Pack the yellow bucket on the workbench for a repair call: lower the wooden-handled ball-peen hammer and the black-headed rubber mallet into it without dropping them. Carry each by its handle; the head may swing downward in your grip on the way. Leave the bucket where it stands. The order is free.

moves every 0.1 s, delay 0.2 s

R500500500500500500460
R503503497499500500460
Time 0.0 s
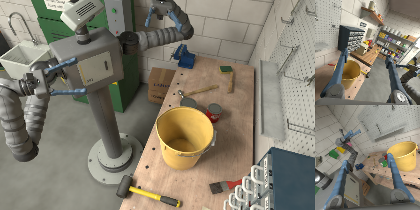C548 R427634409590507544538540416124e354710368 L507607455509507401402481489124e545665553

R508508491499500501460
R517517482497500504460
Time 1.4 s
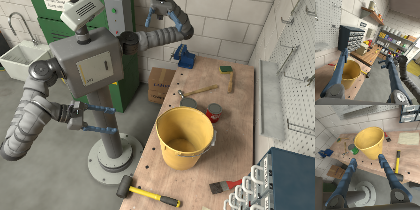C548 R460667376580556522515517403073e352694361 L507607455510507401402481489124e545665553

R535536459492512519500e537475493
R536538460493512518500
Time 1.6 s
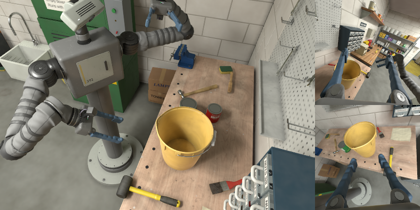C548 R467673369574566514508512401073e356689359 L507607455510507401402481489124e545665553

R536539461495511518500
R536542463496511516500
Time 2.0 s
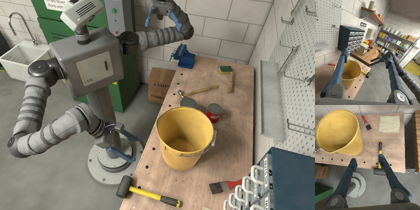C548 R480688355559581499493504400073e369681357 L507607455510507401402481489124e545665553

R534546468499511507500
R534549470499510504500
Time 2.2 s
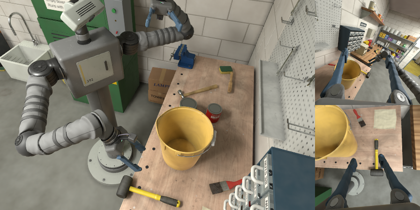C548 R486696349551586494486502401073e377678358 L507607455510507401402481489124e545665553

R533551473499508501500
R532553476e527518511
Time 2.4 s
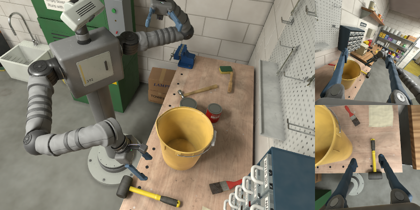C548 R493704344547588491480501402073e384678359 L507607455510507401402481489124e545665553

R530555479499503499500
R528555481
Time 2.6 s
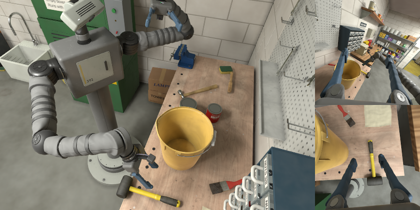C548 R498713339545589489476500403073e390681362 L507607455510507401402481489124e545665553

R527556485
R523552488
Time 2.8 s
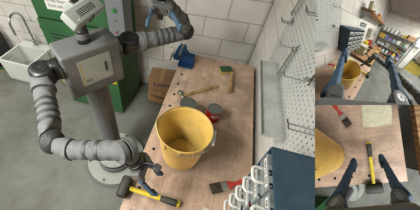C548 R504723335545589488475500403073e395684364 L507607455510507401402481489124e545665553

R519547492
R514536495
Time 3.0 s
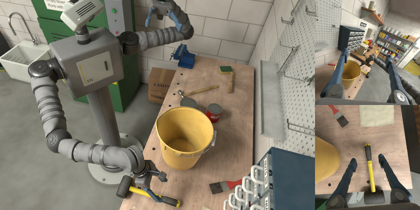C548 R508733333545588488474500403073e400688367 L507607455510507401402481489124e545665553

R510527497
R507516498
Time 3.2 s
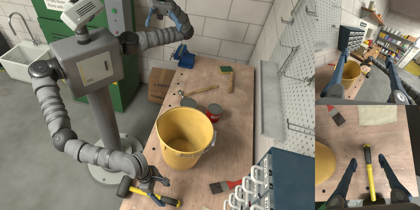C548 R511742331545588488474500403073e404691370 L507607455510507401402481489124e545665553

hold
hold
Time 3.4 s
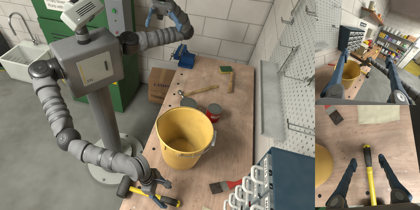C548 R513746331546588488474500403073e407693372 L507607455509507401402481489124e545665553

hold
R501501500
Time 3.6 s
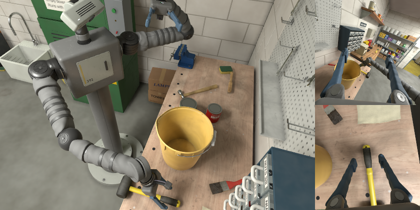C548 R514747331546588488474500403073e408693373 L507607455509507401402481489124e545665553

R504507499
R508515498500501500500
R512522497
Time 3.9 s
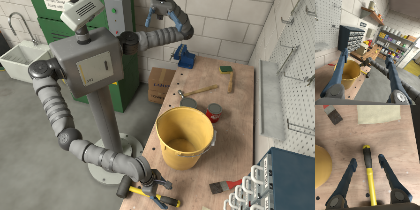C548 R514747331546588488474500403073e408693373 L507607455509507401402481489124e545665553

R513525495
R512523496
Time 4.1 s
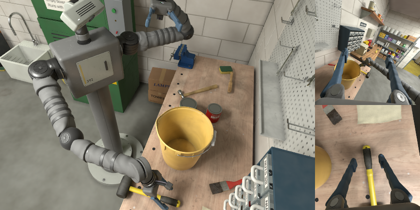C548 R515749330546588488474500404073e410694374 L507607455509507401402481489124e545665553

R509518497
R505510498
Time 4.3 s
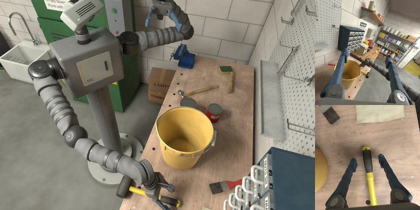C548 R517754330546588488473500404073e414694377 L507607455509507401402481489124e545665553

hold
R501501500
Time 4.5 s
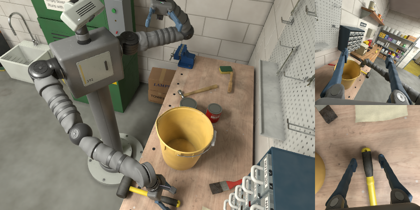C548 R519758329546588488473500404073e418693380 L507607455509507401402481489124e545665553

hold
hold
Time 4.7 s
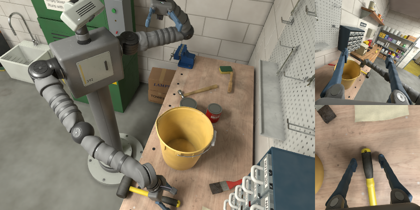C548 R519758329546588487473500404073e419693381 L507607455509507401402481489124e545665553

R501501500500500500460
R501501500500500500460
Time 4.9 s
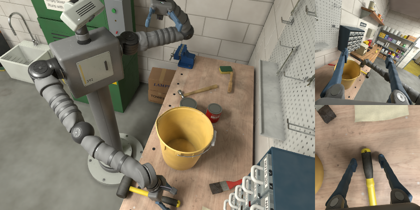C548 R519758329546588487473500404073e419693381 L507607455509507401402481489124e545665553

R501501500500500500490
R501501500500500500490
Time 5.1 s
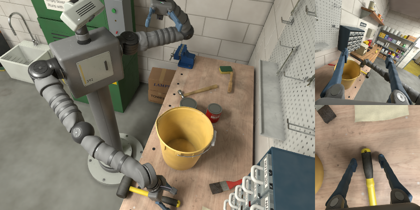C548 R519758329546588487473500404073e419693381 L507607455509507401402481489124e545665553

R500501500500501500473
hold
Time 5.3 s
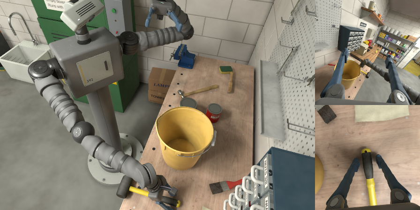C548 R520759329546588487473500404042e420693381 L507607455509507401402481489124e545665553

hold
hold
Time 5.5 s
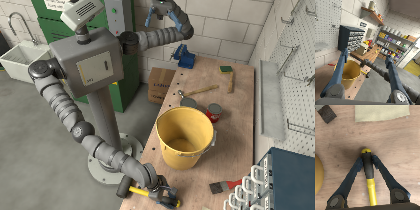C548 R520759329546588487473500404039e420693382 L507607455509507401402481489124e545665553

R500500500
hold
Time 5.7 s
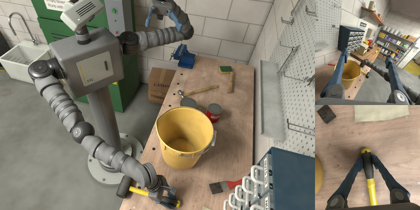C548 R520759329545588487472500404031e419693381 L507607455509507401402481489124e545665553

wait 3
R498492501
R496482501
R493467502
R489455503500500501500
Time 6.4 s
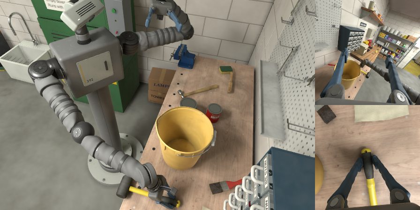C548 R520758329546588487472500404031e419693381 L507607455509507401402481489124e545665553

R483447505501499502500e475486479
R477444508501499503500
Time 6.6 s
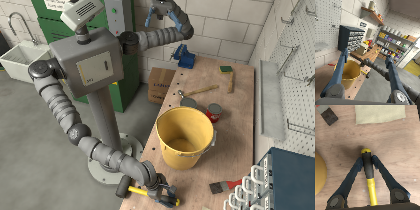C548 R519753329546588487472500404032e415693378 L507607455509507401402481489124e545665553

R470445509502499503500
R465447511502500504500
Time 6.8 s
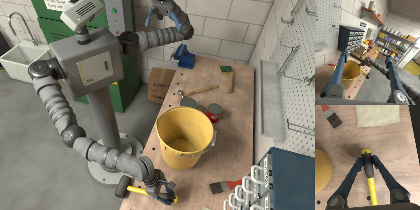C548 R516744330545588486472499404032e411690374 L507607455509507401402481490124e545665553

R460451512502500504500
R456455515502499505500
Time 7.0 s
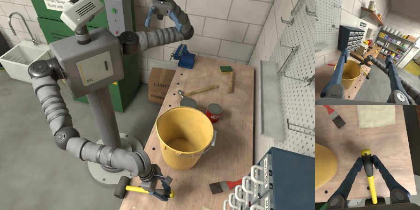C548 R511734331543589487473499404032e405687370 L507607455509507401402481490124e545665553

R452461516502499505500
R449465517502499505500
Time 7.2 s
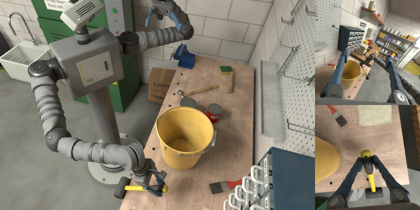C548 R504726333541590488472500404032e399684365 L507607455509507401402481490124e545665553

R448469517502500504500
R450469516502500504500e460487491
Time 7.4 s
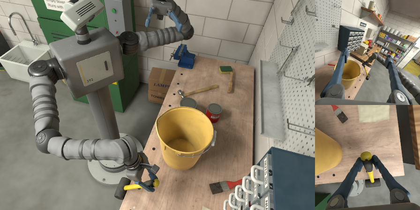C548 R495719336539591488473499404032e391680362 L507607455509507401402481490124e545665552

R456469514e467486493
R465468511501499503500
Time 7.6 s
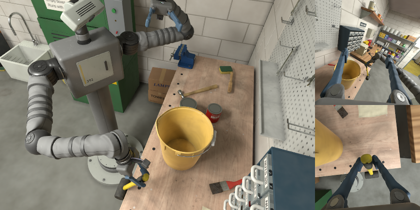C548 R486713338537592489472499404032e383677359 L507607455509507401402481490124e545665553

R473469509
R480472507
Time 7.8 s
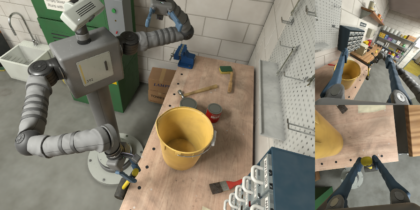C548 R477708341535593489472499404032e377676358 L507607455509507401402481490124e545665553

R485473505501500501500
R488476504
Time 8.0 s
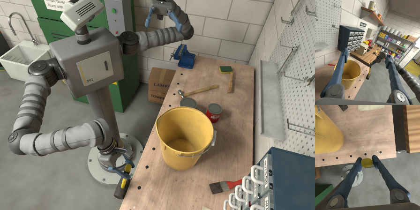C548 R472703342534594490473499404032e373672357 L507607455509507401402481490124e545665553

R491479502
R493484502
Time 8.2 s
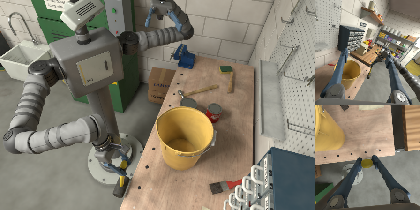C548 R469699343534594490473500404032e370670356 L507607455509507401402481489124e545665553

R496490502
R498495501
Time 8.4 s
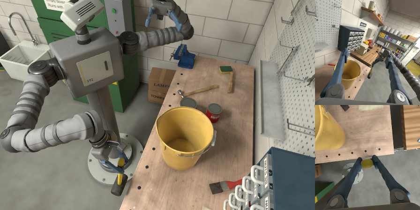C548 R467695344533594490473500404031e369667356 L507607455509507401402481489124e545665553

hold
hold
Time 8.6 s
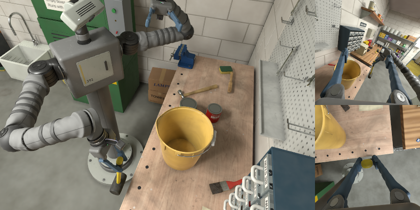C548 R466693344533594491473500404031e369666356 L507607455509507401402481489124e545665553

R503491503500500500490
R506481506500500500490
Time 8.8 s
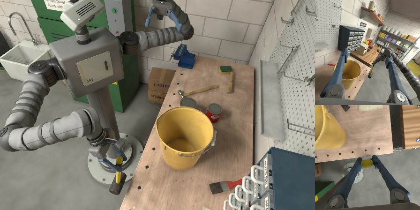C548 R466692344533594491473500404031e369666356 L507607455509507401402481489124e545665553

R510465511500500499490
R513454514499500498500
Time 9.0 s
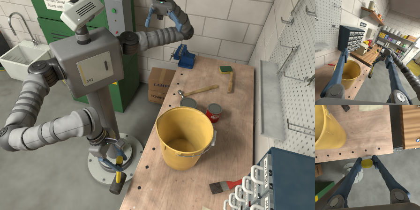C548 R467691344533594491473500404031e369665356 L507607455509507401402481489124e545665553

R514445517498501496500
R516441519498501495500e518470505
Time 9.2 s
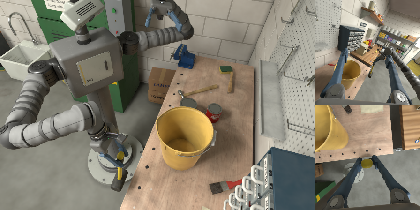C548 R469685346534594491473500404031e371662356 L507607455509507401402481489124e545665553

R515439520498501495500
R516438521498500495500
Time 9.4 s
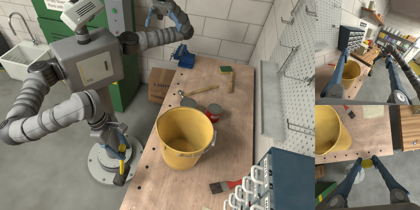C548 R471675350536593489472500404031e374656357 L507607455509507401402481489124e545665553

R517439522498500495500
R520440523498500495500
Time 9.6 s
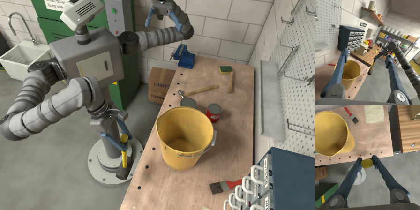C548 R474664353539592489472500404031e377651358 L507607455509507401402481489124e545665553

R524443524499501496500
R528445525499501496500
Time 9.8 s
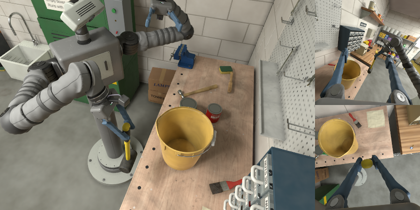C548 R477653357541590488472500404031e381644361 L507607455509507401402481489124e545665553

R534450527
R539456529e542467531
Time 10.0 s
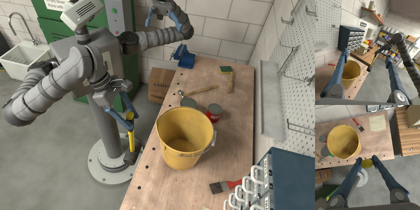C548 R481643362543589488471500404031e385636364 L507607455510507401402481489124e545665553

R545464531
R548472534
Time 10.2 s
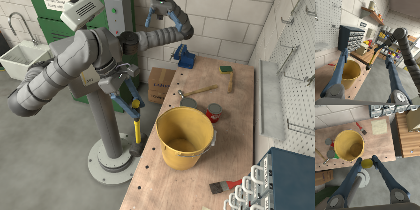C548 R487634367544589487471501404031e391629369 L507607455510507401402481489124e545665553

R551482535498501499500
R552491537
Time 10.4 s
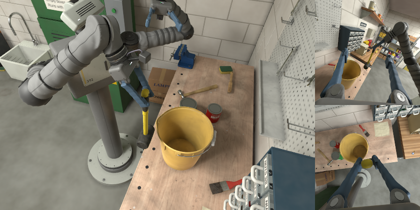C548 R495627373544589487471501404031e399623375 L507607455510507401402481489124e545665553

R552503538498501498500
R548515538499500497500
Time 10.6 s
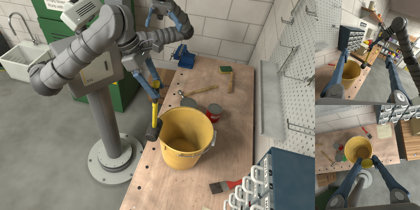C548 R504624380545588487471500404031e407619383 L507607455510507401402481489124e545665553

R539531534499500496500e527526505
R529545528499500496500
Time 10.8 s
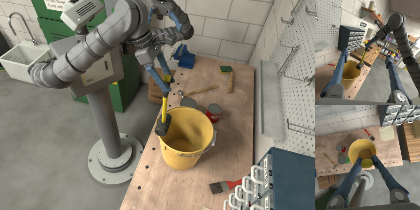C548 R513625387546588486470500405031e415618391 L507607455510507401402481489124e545665553

R516556520499500496500
R505561513499500496500e494544469
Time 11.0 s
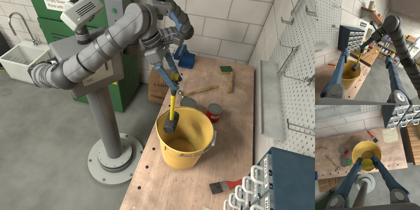C548 R520631393548586485470500405031e420621393 L507607455509507401402481489124e545665553

R496564508499500496500e486544467
R491565505499499497500
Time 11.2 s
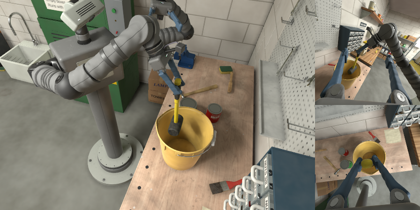C548 R523641397551584484470500405031e422629389 L507607455509507401402481489124e545665553

R490564504499499498500e483540474
R491562504499499498500e484537479
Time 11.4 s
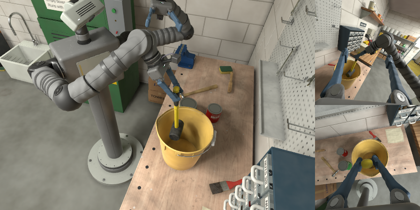C548 R522653398554582483470500405031e420638382 L507607455509507401402481490124e545665553

R493557503e486532484
R494552502500500499500e487525487
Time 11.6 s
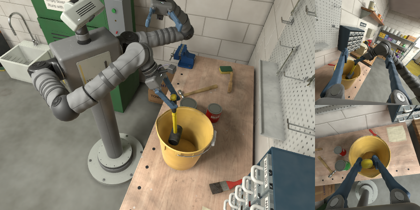C548 R520665399556581482470500404031e417646377 L507607455509507401402481490124e545665553

R496545501e490520491
R498539501
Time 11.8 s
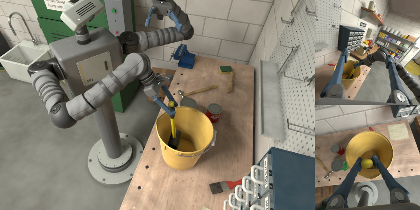C548 R519675399557580482471500404031e414653374 L507607455509507401402481490124e545665553

R499530501
R500523500
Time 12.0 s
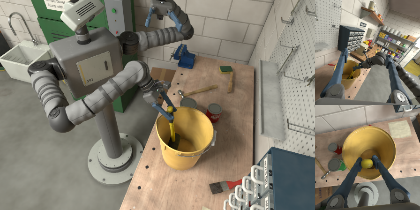C548 R518683399558580482470500405031e412657371 L507607455509507401402481489124e545665553

R499512500
hold
